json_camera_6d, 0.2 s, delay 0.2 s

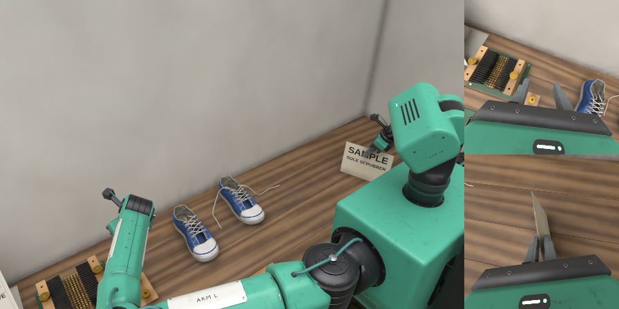R 569 -5 1589, -38 53 76, 58 -50 64, 12. L -333 228 1143, -41 40 82, 69 -44 57, 50. Base. Camera 1073, -3 -81 -59
{"right": {"position": [0.569, -0.005, 1.589], "rotation": [-0.722, -0.681, 0.120, 0.580, -0.502, 0.642], "gripper": 0.012}, "left": {"position": [-0.333, 0.228, 1.143], "rotation": [-0.591, -0.801, 0.095, 0.693, -0.444, 0.568], "gripper": 0.050}, "base": [0.000, 0.000, 0.000]}

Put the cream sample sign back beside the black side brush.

{"right": {"position": [0.568, -0.017, 1.580], "rotation": [-0.723, -0.681, 0.119, 0.580, -0.503, 0.642], "gripper": 0.009}, "left": {"position": [-0.333, 0.228, 1.143], "rotation": [-0.591, -0.801, 0.095, 0.693, -0.444, 0.568], "gripper": 0.050}, "base": [0.000, 0.000, 0.000]}
